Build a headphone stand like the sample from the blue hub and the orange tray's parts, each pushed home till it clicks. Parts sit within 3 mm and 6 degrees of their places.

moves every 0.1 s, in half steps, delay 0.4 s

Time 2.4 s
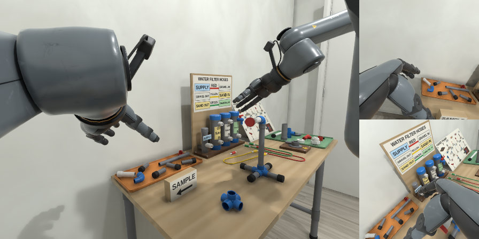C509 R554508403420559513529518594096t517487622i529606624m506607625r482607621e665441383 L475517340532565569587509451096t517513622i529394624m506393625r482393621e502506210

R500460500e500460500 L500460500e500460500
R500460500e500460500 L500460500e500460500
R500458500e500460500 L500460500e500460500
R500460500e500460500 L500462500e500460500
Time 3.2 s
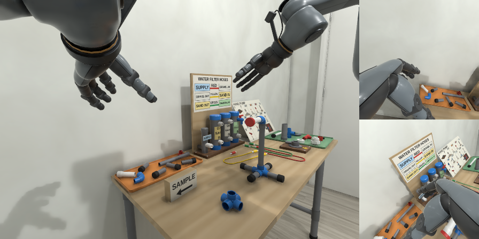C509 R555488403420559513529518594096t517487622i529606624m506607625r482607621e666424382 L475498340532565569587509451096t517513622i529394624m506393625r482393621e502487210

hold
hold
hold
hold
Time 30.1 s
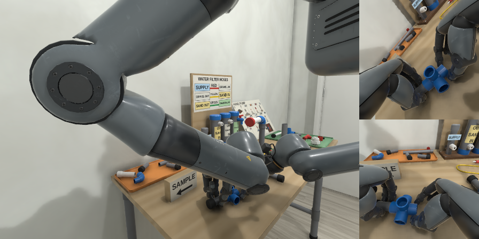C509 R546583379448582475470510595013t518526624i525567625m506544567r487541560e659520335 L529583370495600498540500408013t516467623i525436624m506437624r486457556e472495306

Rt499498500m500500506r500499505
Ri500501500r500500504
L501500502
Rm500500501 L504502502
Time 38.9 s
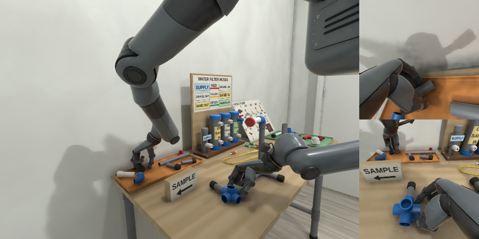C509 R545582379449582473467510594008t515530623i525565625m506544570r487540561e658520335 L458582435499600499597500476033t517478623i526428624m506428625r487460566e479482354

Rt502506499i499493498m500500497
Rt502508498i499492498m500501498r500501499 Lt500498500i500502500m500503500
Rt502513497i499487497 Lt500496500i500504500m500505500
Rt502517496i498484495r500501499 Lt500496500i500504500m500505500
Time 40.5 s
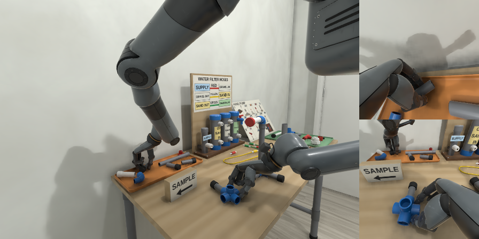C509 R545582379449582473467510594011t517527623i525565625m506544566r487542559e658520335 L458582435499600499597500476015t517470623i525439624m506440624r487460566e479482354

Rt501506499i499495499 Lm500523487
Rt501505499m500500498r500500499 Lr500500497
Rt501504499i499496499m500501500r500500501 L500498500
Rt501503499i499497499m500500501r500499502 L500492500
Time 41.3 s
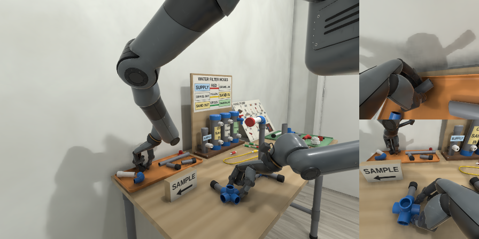C509 R545582379449582473467510594011t517527624i525565625m506544567r487542560e658520335 L458582435499600499597500476012t516467623i525439624m506439624r487460559e479482354

Rt502512498i499489497m500500498r500500499 L536418460501514497500
Rt502517496i499484495m500500497r500500497 L553424443501520497500
Rt502515496i499485495m500500497 L567434429499524498500
Rt502511497i499488497m500500497r500500497 L576450420500528500500
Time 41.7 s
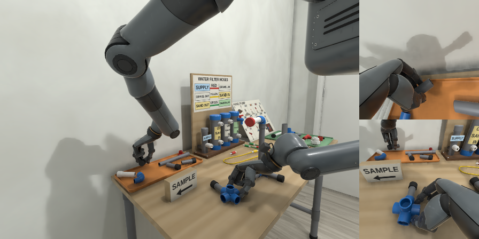C509 R545582379449582473467510594011t517527623i525565625m506544570r487541562e658520335 L461570433499600500596501472012t516467623i525439624m506439624r487459558e472472350

Rt502508498i499491498m500500497r500501497 L582468411502532499500
Rt502506499i499493499 L585484409501534497500
Rt502504499i499495498r500501499 L587494408501534497500e490464461
Rt502503500i500496499m500500501r500500501 L587504408501532497500
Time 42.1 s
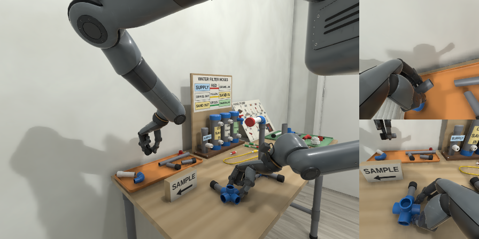C509 R545582379449582473467510594009t516529623i525565625m506544567r487541559e658520335 L474556418500600501590501456012t516467623i525439624m506439624r487458557e463459337

Rm500500503r500499503 L585514409501532497500
Rt501503499i499497499m500500504r500499504 L585526409499532498500
Rt501502499i500498499m500500504 L584536410499532498500
Rm500500503r500500503 L577552418501530497500
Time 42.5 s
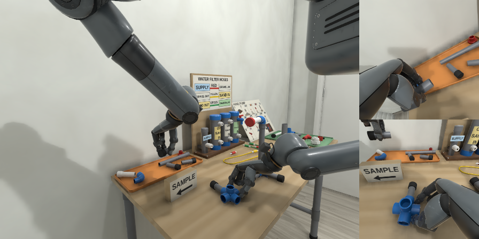C509 R545582379449582473467510594010t517527624i525565625m506544565r487542557e658520335 L492553398501600502576501435012t516467623i525439624m506440624r487458557e460452328

Rt501504499i500496499m500500503 L569566428501526497500
Rt501508498i499492498m500500501 L558576440501522497500e511572505
Rt502514497i499487496m500500498r500500499 L547578452501516497500
Rt502519495i499483494m500500497r500500497 L537570469500510500500
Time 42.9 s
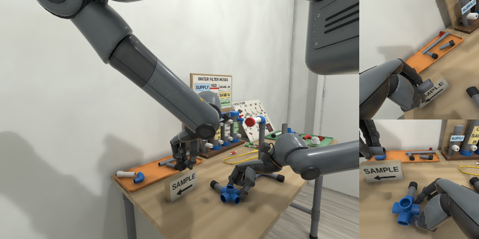C509 R545582379449582473467510594011t517527623i525566625m506544569r487541561e658520335 L510561378502600502559501419012t516467623i525439624m506440624r487458557e460458325

Rt502518495m500500497 L528556481500506500500
Rt503515496i499485495m500500497r500500497 L516538489
Rt503512497i499487496m500500497r500501497 L508522494
Rt503510498i499489497m500500497 L504510499
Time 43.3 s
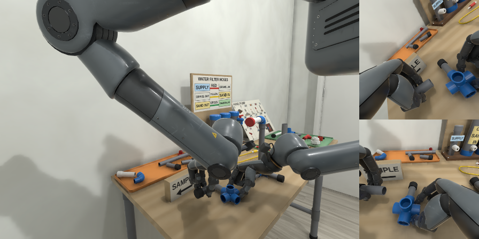C509 R545582379449582473467510594009t516529623i525565624m506544569r487541561e658520335 L520577368503600502548501412012t516467623i525439624m506440624r487458557e463474325

Rt503509498i499490497m500501498r500501498
Rt502508499i499492498m500501498r500501499 L500500500
Rt502506499i499493499
Rt502505499i499494499m500500501
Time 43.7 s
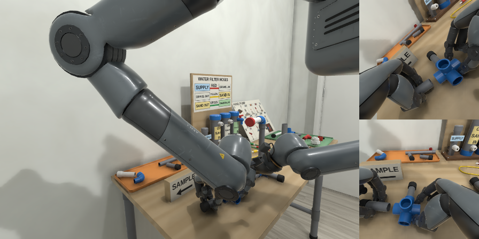C509 R545582379449582473467510594009t516529623i525565625m506544565r487542558e658520335 L523583366503600502547500412012t516467623i525439624m506440624r487458557e465480326

Rt502504499i500495499r500499502 L500502500
Rt502503499i500496499m500499503r500499503 L498504501
Ri500497499m500499504r500499504 L500504500
Rt501502499i500498499m500499504r500499503 L500504500
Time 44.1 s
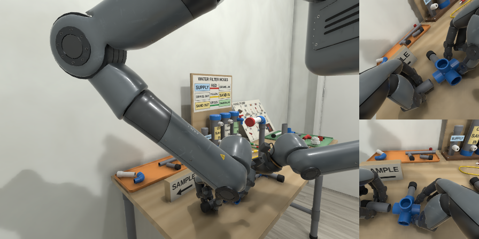C509 R545582379449582473467510594010t516528624i525565625m506545564r486543557e658520335 L523583366503600502547500412012t516467623i525439624m506440624r487458557e465480326

Rm500500504r500499503 L500506500
Rt501503499i500497499
Rt501507499i499493498
Rt501512498i499489497m500500499r500500499
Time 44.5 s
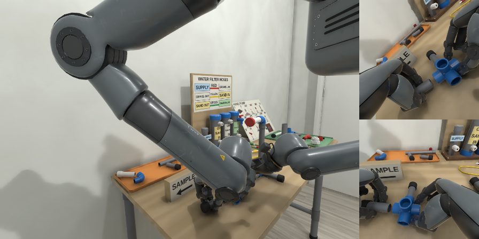C509 R545582379449582473467510594011t517527623i525565625m506544568r487542561e658520335 L523584366503600502547501412012t516467623i525439624m506440624r487458557e465480326

Rt502518495i499483494m500500497r500500497 Lt506467485i499518493m500517492r500499499
Lt502488497i499506498m500506498r500499500
Rt503514496i499486495m500500497r500500497 Lt500501500i500499500m500499500r500501500
Rt503511497i499488496m500500497r500501498 Lt500501500i500499500r500501501
Rt503510498i499489497m500500497r500501498 Lt500502500i500499500m500498500
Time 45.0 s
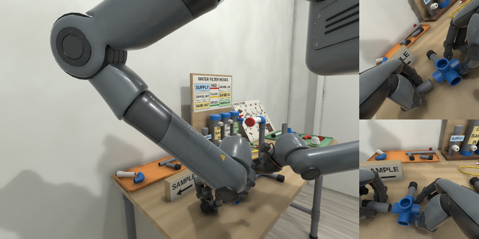C509 R545582379449582473467510594010t516528623i525565625m506544570r487541562e658520335 L523584366503600502547500412012t516468623i525439624m506440624r487458557e465480326

Rt503509498i499490497 Lt500502500i500499500m500498500
Rm500501498r500501499 Lt500506500i501495500m500494500r500500501
Rt502509498i499492498r500501499 Lt500511501i501490500m500490501r500501505
Rt502508498 Lt500512501i501488500m500489501r500501505
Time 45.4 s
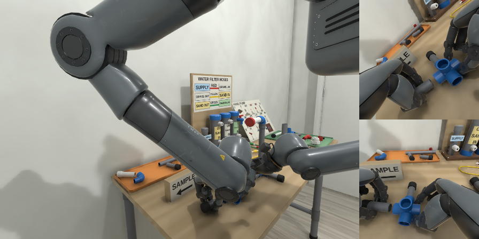C509 R545582379449582473467510594009t516528623i525565624m506544566r487541558e658520335 L523584366503600502547501412016t516469623i525436625m506438624r487458557e465480326

Rt502507498i499493498 Lt501512502i501490500m500490501r500501506
Rt502506499 Lt500510501i500498500r500501505
Ri500494498m500500501r500500501 Lt500509501i500503500m500495501
Rt502508499i499492498 Lt500497500i500502500m500501500
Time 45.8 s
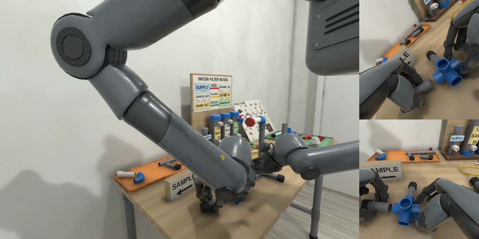C509 R545582379449582473467510594010t516528623i525565625m506545563r486543557e658520335 L523584367503600502547501412029t517474622i526428624m506431624r487459561e465480326

Rt502509498i499492498 Lt501485497i500505499m500507498r500499498
Ri499491498r500500499 L501506497t502474493i499510498m500513497r500500497
Rt501508498i499492498m500500499 L499502498503498505500t503471491i499512498m500514496
Rt501506499i499494499m500499500 L500498500505496511500t501484495i499508498m500508498r500500497
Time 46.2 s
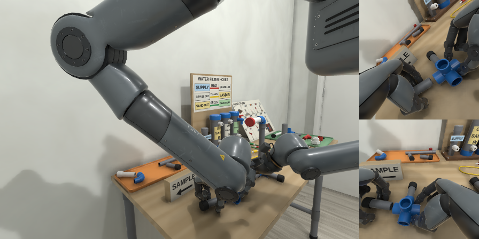C509 R545582379449582473467510594011t517527623i525565625m506545564r486543557e658520335 L523584367503600502547501412036t517478623i526426624m506426624r487460566e465480326

Rt502504499i500496499m500500501r500499501 L502494499506496513500t500494499i500504499m500505499r500500497
Rt502503499m500499503r500499503 L502492499507496510500t499502501i500501500m500501500
Ri500497499m500500504r500499504 L502496499505498507500t499509502i500496501m500497501r500500497e506508508
Rt501503499i500498499m500499504r500499504 Lt500509502i500495501r500499498
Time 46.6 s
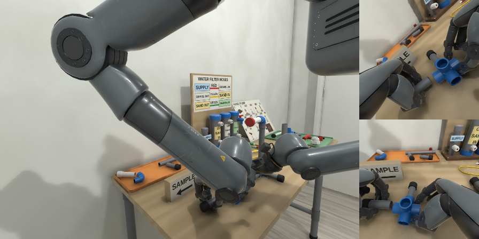C509 R545582379449582473467510594010t516528623i525565625m506545564r486543557e658520335 L523584366501600504548503412014t518463620i526431624m506433622r487460563e466482326

Rt501505499i500496499m500500503 L501500502t500505502i500498501m500499502r500499501
Rt501508499i499492498m500500501r500500501 Lt500507501m500498501r500500503
Rt501513497i499488496m500500498r500501498 Lt500506500i500501500m500498500r500501506
Rt502514497i499487496m500500497 Lt500505500m500498500r500500506
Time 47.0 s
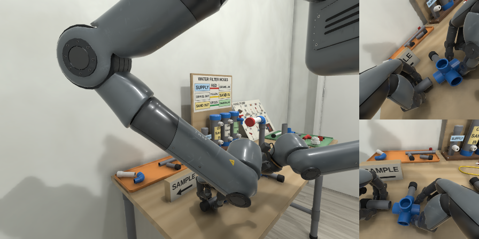C509 R545582379449582473467510594011t517527623i525565625m506544567r487542560e658520335 L523583366495600508549509413021t517469622i526430624m506432623r487460560e467484327

Rt502511497i499489496m500500497r500500497 Lt500496500i500503500m500503500r500500504
Rt502510498i499491498m500500497r500501497 Lt500495500i500505500m500504500
Rt502508498i499492498m500501498 Lm500505500
Rm500501498 Lt500496500i500505500m500505500
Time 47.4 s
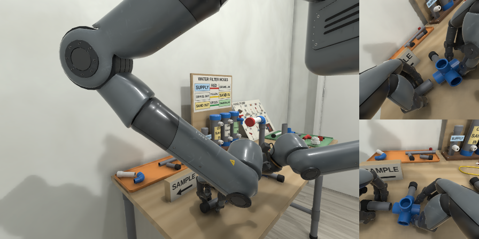C509 R545582379449582473467510594010t516528623i525564625m506544568r487542560e658520335 L523583366495600507549509413031t517477623i526429625m506429624r487460564e467484327

Rt502506499i499493498 Li500505500m500505500
Rt502505499i499495498m500500501r500500501 Lt500497500i500505500m500505500
Rt502504499i500496499m500499502r500499502 Lt500501500m500505500
Rt502503499i500497499m500499503r500499503 Lt502484495i499508497m500507497r500500499
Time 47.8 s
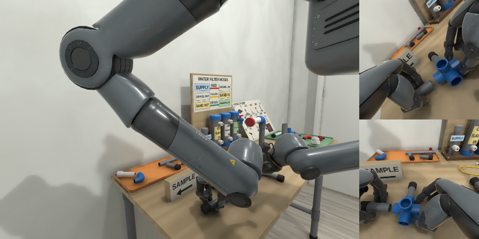C509 R545582379449582473467510594010t516528623i525565625m506545564r486543557e658520335 L523583366495600507549509413023t517473623i525433625m506434624r487460566e467484327

Rt501506499i499494499m500500503 Lt504466485i499516493m500514492r500500497
Rt501510498i499490497m500500501r500499500 Lt507454474i498522490m500520488
Rt502513497i499487496m500501498r500500498 Lt507456476r500500497
Rt502511498i499489497r500501498 Lt507457476i498523490m500521489r500500497
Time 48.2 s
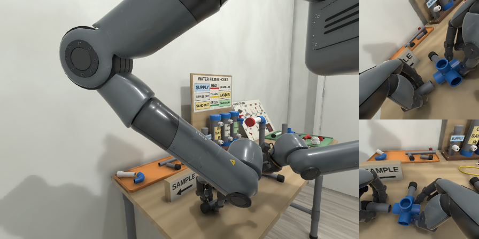C509 R545582379449582473467510594011t517527623i525565625m506544566r487542559e658520335 L523583366495600507549509413017t517471623i525438625m506439625r487460566e467484327

Rt502509498i499491498m500500497r500501498
Rt502508498i499492498 Lr500500497
Rt502506498i500494498
Rt502504499i500496499m500500501r500500501 Lr500499497
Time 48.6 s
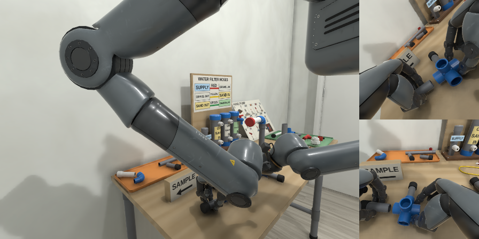C509 R545582379449582473467510594010t516528623i525565625m506545566r487542558e658520335 L523583366495600507549509413013t516468623i525438624m506439624r487460563e467484327

Rt502503500i500497499m500500503r500499502 L501500502
Rt501505499i499495499m500500504r500499503 L503500505500502500500
Rt501508498i499493498m500500502r500500501 L507498507500504500500r500499498
Rm500500499 L508498509500504500500
Rt501506499i499494498 L510498508
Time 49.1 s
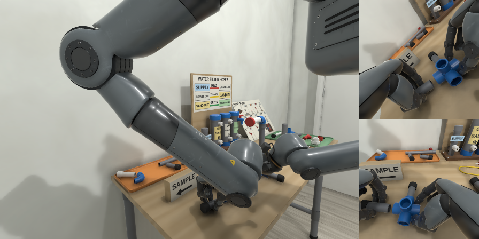C509 R545582379449582473467510594011t517527623i525565625m506544564r487542558e658520335 L523583366495600507549509413013t516468623i525438624m506438624r487459559e467485327

Rr500500499 L510498508
Rt502508499i500493498 L513500508502500496500
Rt502509498i499491498m500500499r500500498 L513502508
L512502506502500496500
